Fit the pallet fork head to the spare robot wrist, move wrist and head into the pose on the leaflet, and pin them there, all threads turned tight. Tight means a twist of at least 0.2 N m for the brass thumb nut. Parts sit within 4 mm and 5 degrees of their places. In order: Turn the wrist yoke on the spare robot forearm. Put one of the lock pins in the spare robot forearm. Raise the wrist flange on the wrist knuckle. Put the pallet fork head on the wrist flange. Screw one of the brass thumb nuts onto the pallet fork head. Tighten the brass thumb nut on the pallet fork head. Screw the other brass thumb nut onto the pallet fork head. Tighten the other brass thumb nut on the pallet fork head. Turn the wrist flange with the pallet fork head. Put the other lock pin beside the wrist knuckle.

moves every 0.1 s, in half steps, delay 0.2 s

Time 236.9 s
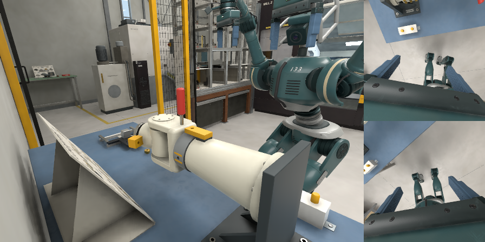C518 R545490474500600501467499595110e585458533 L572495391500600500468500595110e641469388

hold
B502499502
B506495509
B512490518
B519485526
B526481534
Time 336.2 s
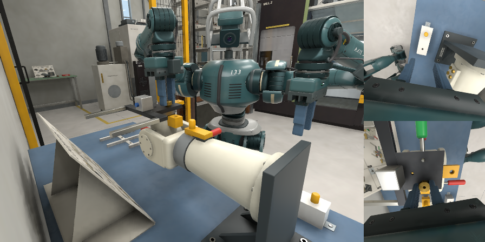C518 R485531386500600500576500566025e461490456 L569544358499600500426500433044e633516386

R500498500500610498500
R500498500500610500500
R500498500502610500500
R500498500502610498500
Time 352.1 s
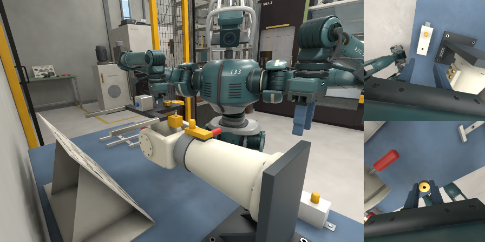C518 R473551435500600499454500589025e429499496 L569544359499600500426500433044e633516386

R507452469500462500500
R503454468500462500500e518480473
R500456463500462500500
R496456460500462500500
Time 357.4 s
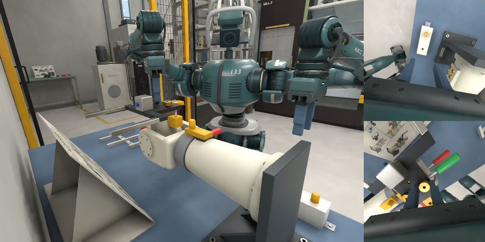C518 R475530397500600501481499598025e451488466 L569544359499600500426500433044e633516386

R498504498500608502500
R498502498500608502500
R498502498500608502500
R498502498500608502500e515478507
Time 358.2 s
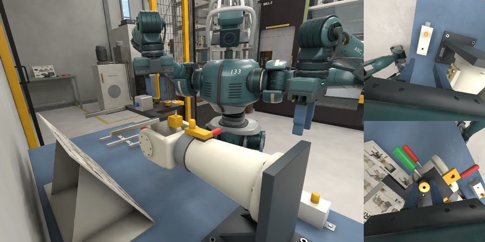C518 R475530397500600501598500517025e456480469 L569544359499600500426500433044e633516386

R498502498500608500500
R498502498500608502500e515486505
R498502498500608502500
R498502498500608500500e500500502
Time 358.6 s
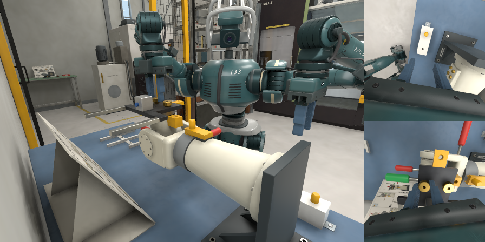C518 R475530397500600501576501435025e461475470 L569544359499600500426500433044e633516386

R498502498500608500500e496504501
R498502498498608500500e496502501
R498502498498610500500e496502501
R498502498500608500500
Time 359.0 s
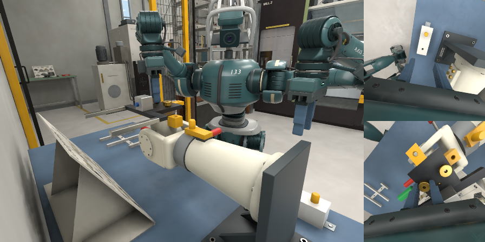C518 R475530397500600501507501400025e461475470 L569544359499600500426500433044e633516386

R500500498500608500500e510492502
R500500498500606502500
R500500498498588500500
R500500498498562500510
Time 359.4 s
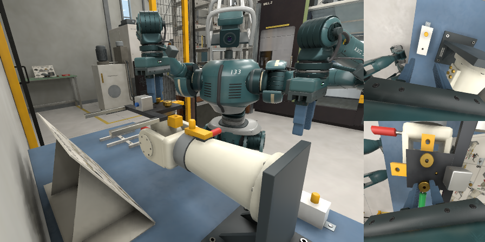C518 R475531397500600501434501425025e463473470 L569544359499600500426500433044e633516386

R498500498500512502508
R498500498500464502500
R500502500500424500500
R500500502500400500500
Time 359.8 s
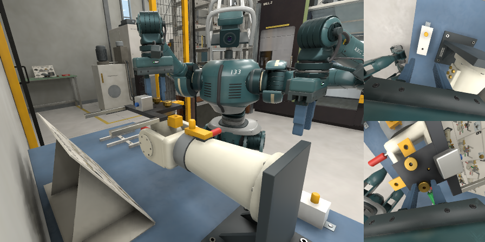C518 R475531397500600501413500450033e464472471 L569544359499600500426500433044e633516386

R500500500500392500500
R500500500500390500500
R500502500500390500500e485516495
R500500500500390500500
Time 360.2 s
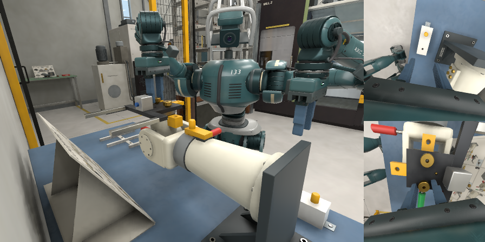C518 R475531397500600501461500408033e460476470 L569544359499600500426500433044e633516386

R500500500500390500500
R500500500500392500500
R500500500500392500500
R500500500500390500500
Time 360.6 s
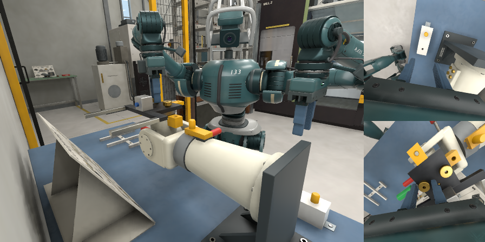C518 R475531397500600501549501413033e455481468 L569544359499600500426500433044e633516386

R500502500500390500500
R500500500500390500500e491514496
R500500500500390500500
R500500500500390500500
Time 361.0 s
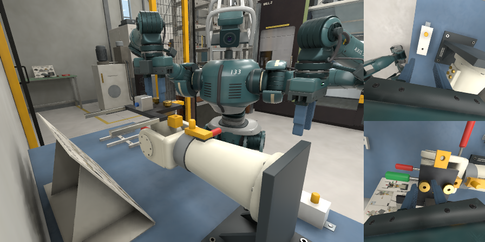C518 R475531397500600501597500474033e452485467 L569544359499600500426500433044e633516386

R500502500500390500500
R500500500500390500500
R500500500500390500500e495514495
R500500500500392500500
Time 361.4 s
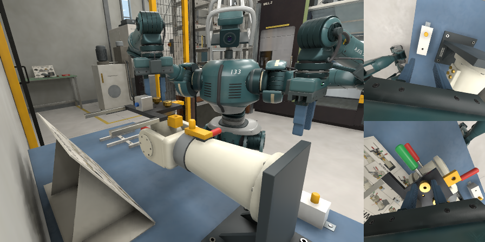C518 R475531397500600501590500543033e451488466 L569544358499600500426500433044e633516386

R500502500500392500500
R500500500500390500500
R500500500500390500500
R500500500500390500500e497510495
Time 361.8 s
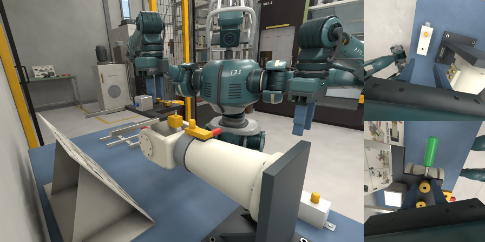C518 R475531397499600500523500597033e449493465 L569544359499600500426500433044e633516386

R500502500500390500500
R500500500500390500500
R500500500500390500500
R500500500500390500500e502496500
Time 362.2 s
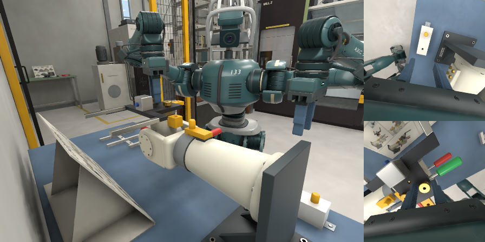C518 R475531397500600500455500589033e448494464 L569544359499600500426500433044e633516386

R500500500500390500500
R500498500500394500500e502496498
R500502500500410500500
R500500500500432500500
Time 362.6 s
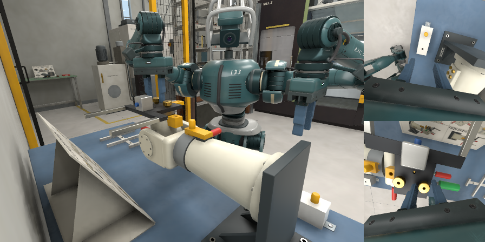C518 R475530397500600500404500529033e448495464 L569544359499600500426500433044e633516386

R500500502500462500500
hold
hold
hold
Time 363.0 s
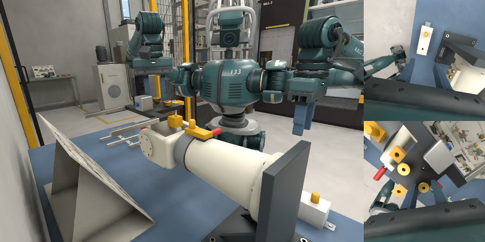C518 R475531397500600500402500479033e448496463 L569544359499600500426500433044e633516386

R500500498500526500488
R500500498500552500500
R500500500500580500500
R498500500500600500500
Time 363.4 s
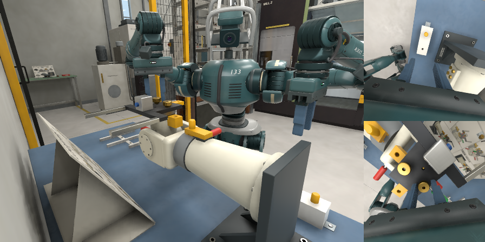C518 R475531397500600500400500490025e448496463 L569544359499600500426500433044e633516386

R498500500502608500500
R498500500502610500495e507482506
R498500500500610502500
R498500500500610502500
